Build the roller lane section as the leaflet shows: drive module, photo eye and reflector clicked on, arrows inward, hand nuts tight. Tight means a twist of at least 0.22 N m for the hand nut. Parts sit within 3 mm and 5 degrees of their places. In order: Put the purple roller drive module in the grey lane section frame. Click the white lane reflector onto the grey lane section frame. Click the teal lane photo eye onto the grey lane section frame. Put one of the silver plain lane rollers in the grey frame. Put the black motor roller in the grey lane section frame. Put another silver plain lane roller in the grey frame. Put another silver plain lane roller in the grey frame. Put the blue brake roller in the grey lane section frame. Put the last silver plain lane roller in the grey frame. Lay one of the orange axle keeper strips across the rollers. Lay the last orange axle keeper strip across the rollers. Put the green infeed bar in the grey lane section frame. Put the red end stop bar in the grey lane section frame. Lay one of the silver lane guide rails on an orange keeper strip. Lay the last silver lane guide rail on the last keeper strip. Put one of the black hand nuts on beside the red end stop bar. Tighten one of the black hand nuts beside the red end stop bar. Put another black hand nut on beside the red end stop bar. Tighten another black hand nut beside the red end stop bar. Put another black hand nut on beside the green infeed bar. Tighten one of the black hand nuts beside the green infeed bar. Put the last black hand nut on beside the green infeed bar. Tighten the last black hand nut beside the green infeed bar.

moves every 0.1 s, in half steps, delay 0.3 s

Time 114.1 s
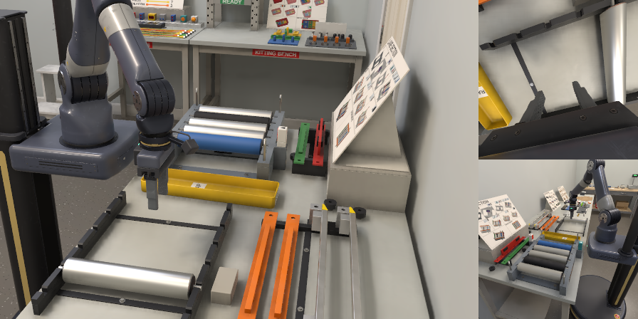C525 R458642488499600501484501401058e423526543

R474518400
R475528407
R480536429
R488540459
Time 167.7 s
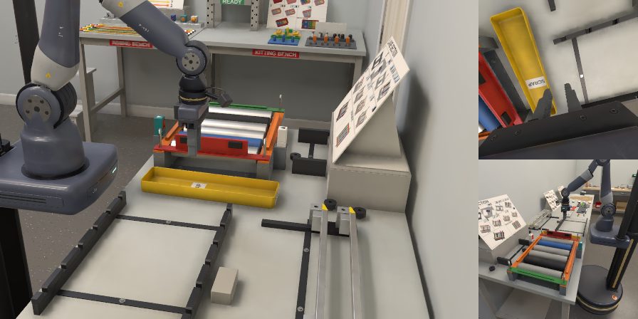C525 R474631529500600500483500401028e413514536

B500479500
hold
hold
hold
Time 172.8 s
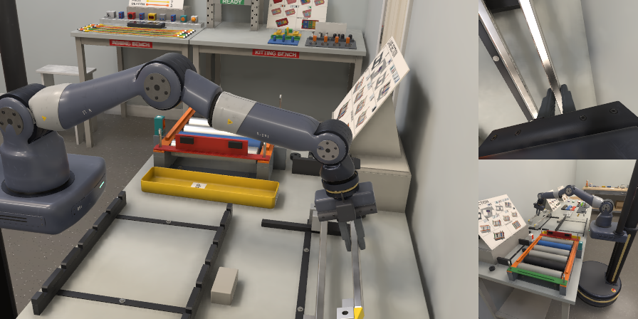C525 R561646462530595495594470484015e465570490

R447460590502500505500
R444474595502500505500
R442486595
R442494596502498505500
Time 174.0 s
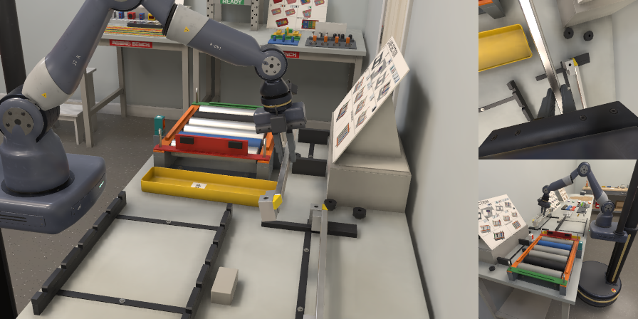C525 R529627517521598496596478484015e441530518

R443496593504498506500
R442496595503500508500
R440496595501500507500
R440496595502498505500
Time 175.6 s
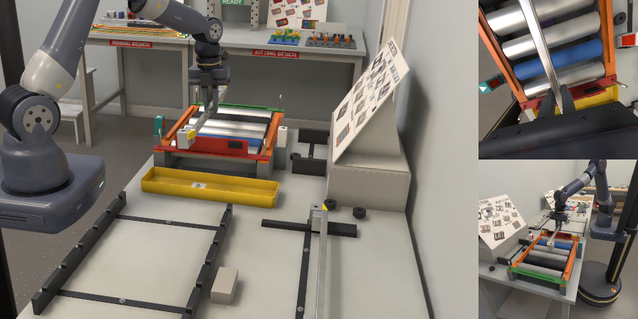C525 R480627600505600498598495483015e422527552

R446498587503498504500
R449500584
R460502565501498503500
R469502547
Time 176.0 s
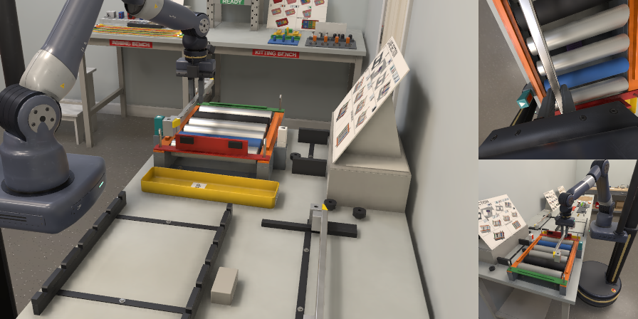C525 R468627621502600499598498482015e419531562

R485500522502500501500
R495496506
hold
hold
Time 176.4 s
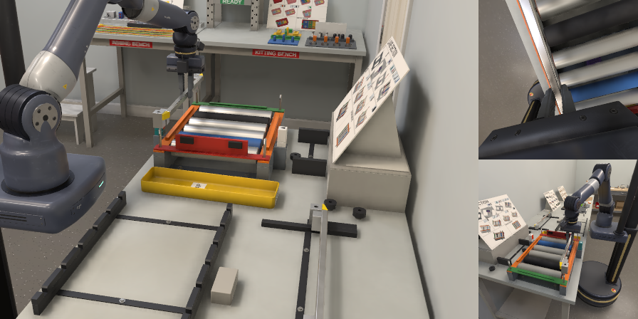C525 R460628635500600498599500483015e417536571

hold
hold
hold
R499494497
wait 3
R504502500
R508510502500502500500
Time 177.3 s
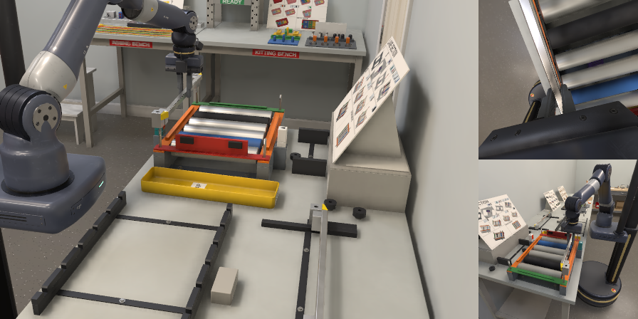C525 R459629637500600499599500483015e417536571

R504516500
R501514498
hold
R499498497
hold
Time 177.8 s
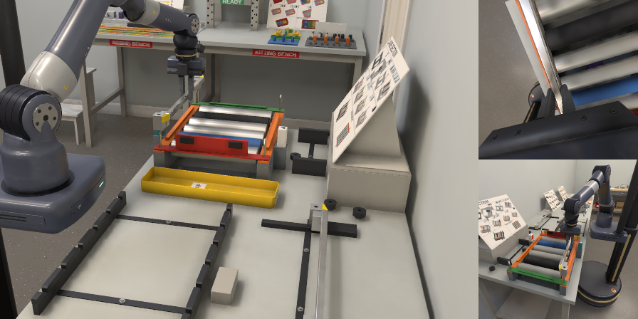C525 R460631637500600499598500483015e418538572

hold
R498510499
R498528499
R499538497
R499538497
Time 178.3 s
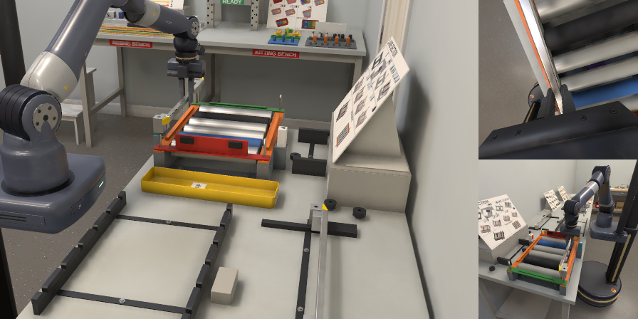C525 R460633637500600499598500483015e418538572

R499530497
R499526497
hold
R499500497
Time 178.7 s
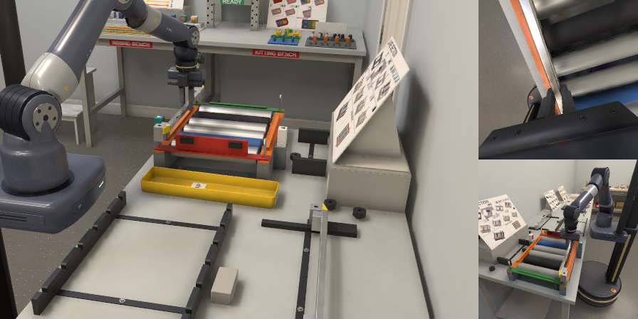C525 R460641637500600499598500483015e420541575

hold
hold
R498498499500500500513
hold
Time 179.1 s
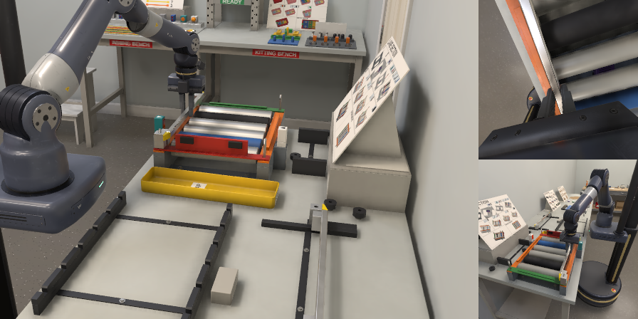C525 R460645637500600499598500483015e420542576

hold
hold
R499496497
R500472496
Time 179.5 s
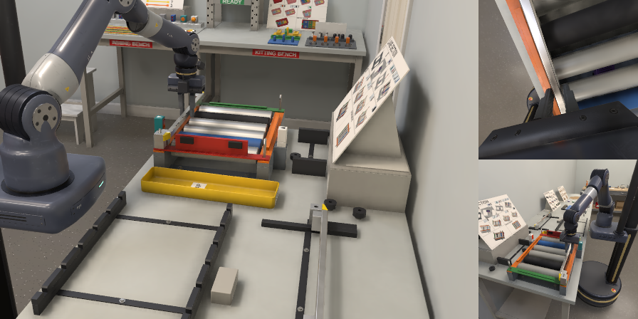C525 R460645637500600499598500483026e420542576

R502448490500502500500
R514430469503510499500
R528426445503518499500
R542452416504530500500
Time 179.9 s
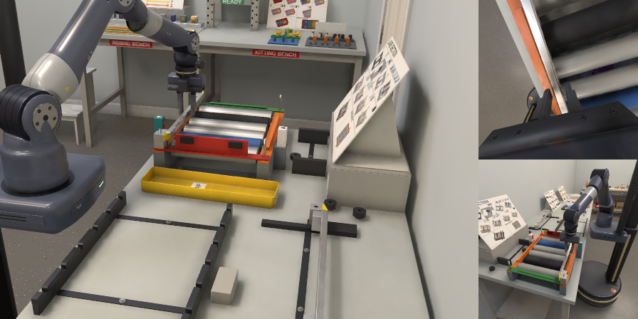C525 R460644637500600499598500483028e420542575

R554484395505542498500
R560502382505552498500
R559506384506556496500
R561510383507558494500
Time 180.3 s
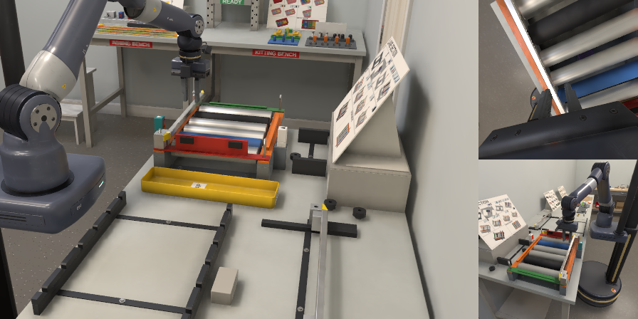C525 R465629627501600501595500470028e419533565

R561508383505562494500
R561508385505564494500
R560510382504566491500
R561510380502568490500
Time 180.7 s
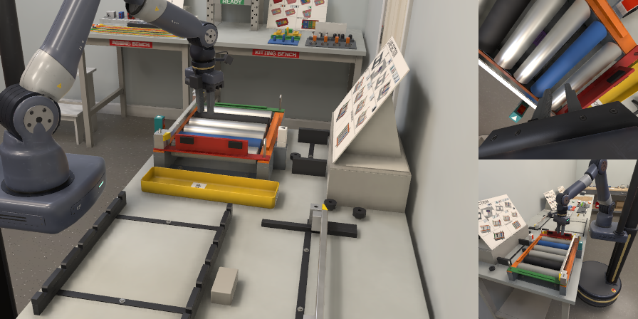C525 R479631601505600506575500434028e422526551

R561508380502570490500
R561508379501574489500
R561508380501572489500
R561510380499572488500
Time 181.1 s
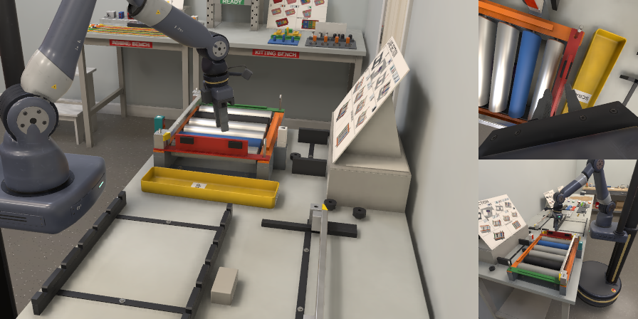C525 R492633577513599505535500406028e425524540

R559510380496572489500
R559508380494572489500
R558508377493572490500
R558508377493572492500
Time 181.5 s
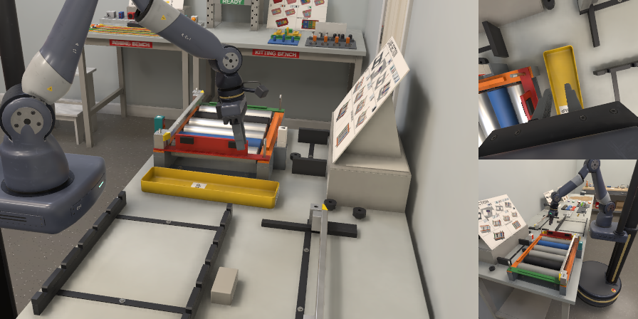C525 R505635550521598496480500402028e430525532

R558510377493570492500
R556510376492568494500
R553508377491566496500
R554508380489562495500
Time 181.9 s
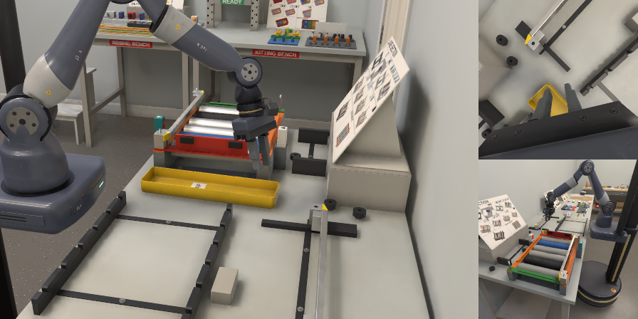C525 R518637524521596480432500426028e439530525

R554510380489560495500
R552514381490554498500
R550518384492550498500
R547524396494542499500
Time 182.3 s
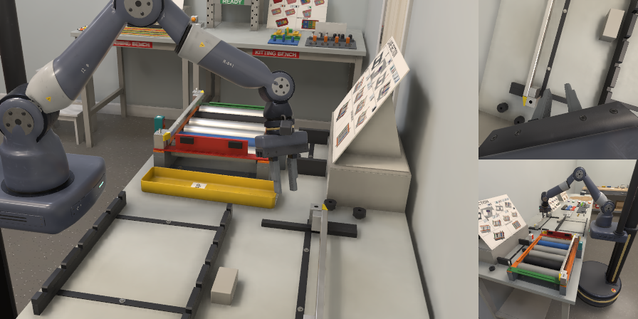C525 R530640498511594466405499468028e451541517

R540528410494534499500
R528534436496522500500
R515536463498512499500
R505522485498506499500
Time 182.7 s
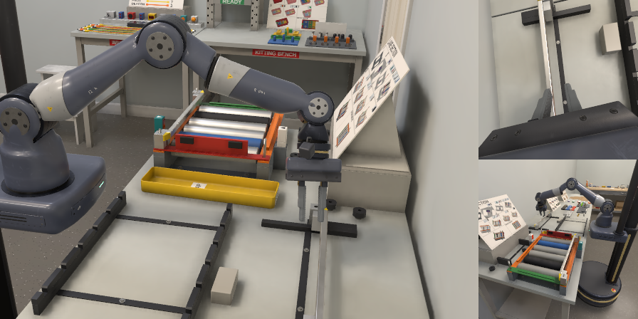C525 R541644473497591460400499505028e464560507

hold
hold
hold
R498498499
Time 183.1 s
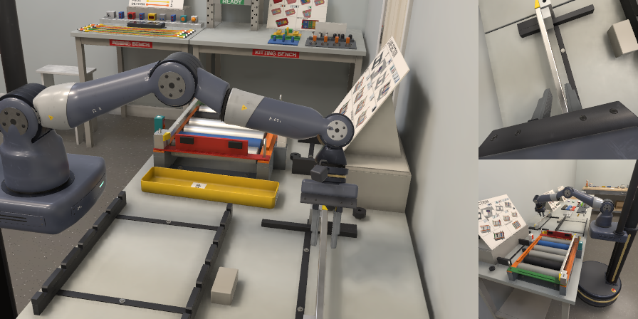C525 R546651464492591459402499517028e469576502

hold
hold
R497498501
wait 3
R497516496
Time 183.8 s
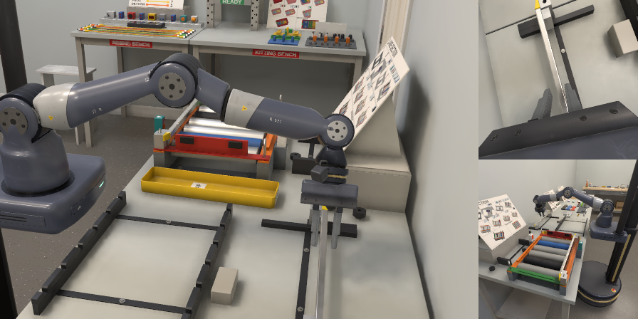C525 R546651464492590458401499517028e469576502

R499534493
R498544490
R497536492
R495522496
hold
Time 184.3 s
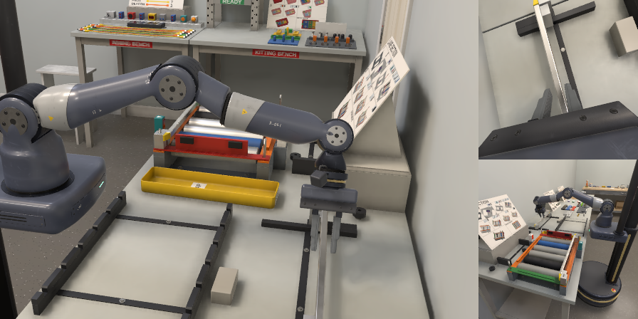C525 R546655463492591458401499517028e470578502

hold
hold
R498498499502500501472
hold
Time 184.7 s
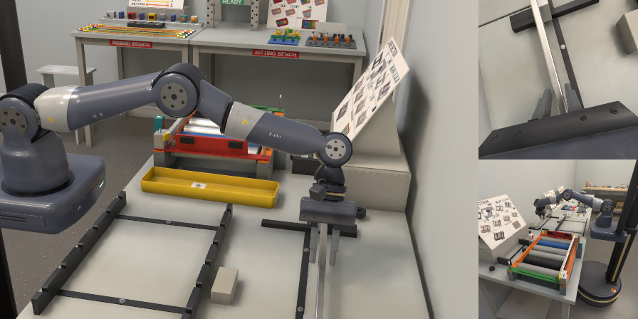C525 R545660462492590458401499517028e470580501

R498498499500500500500
hold
hold
hold
R496486503500498500500
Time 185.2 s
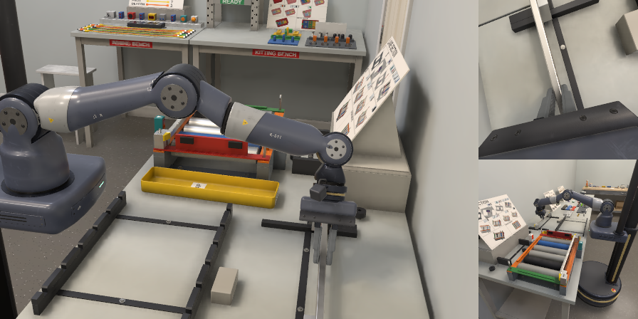C525 R545660462492591459401499517015e471581501

R491464509500494500500
R482442529498488499500
R466432553498478499500
R454436575500468500500
R443442588502458501500
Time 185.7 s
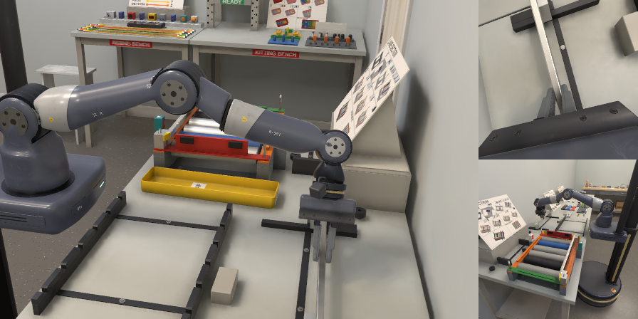C525 R545658463492591459401499515015e470577501

R438450599501450503500
R437456601499446502500
R438460604500442500500
R437462605502438501500
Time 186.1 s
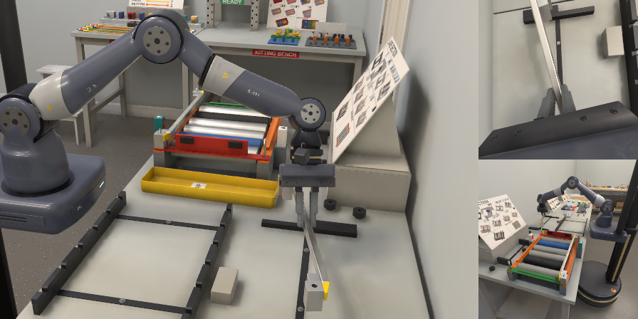C525 R538646475502591458400500495015e459551510

R440464604501436503500
R445464607499434502500
R453462610500432500500
R461462612500432500500
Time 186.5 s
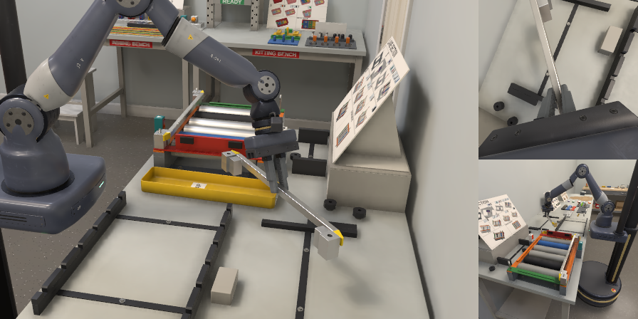C525 R523637500522591464415500447015e442532519

R469462614500432500500
R475464614500432500500
R483464616500432500500
R491464617500432500500
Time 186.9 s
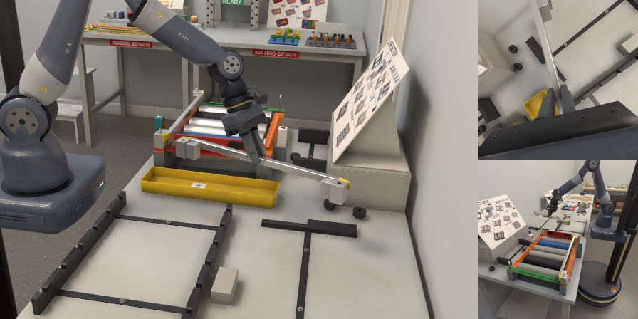C525 R513630524537591480453500412015e427522524

R499462619500432500500
R505462622500432500500
R512462620501432498500
R519462624503430499500
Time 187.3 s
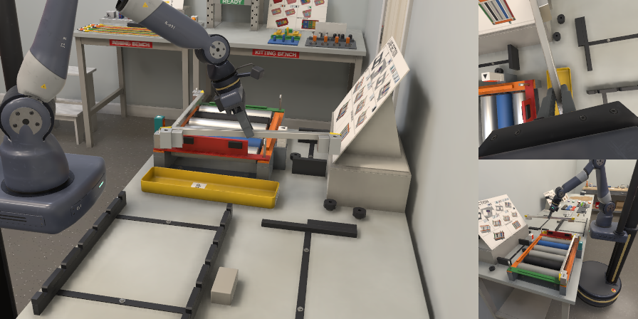C525 R509624546541591499498500400015e420518528

R525462620503434499500
R530462620501436498500
R532466621502440496500
R533472622504442497500
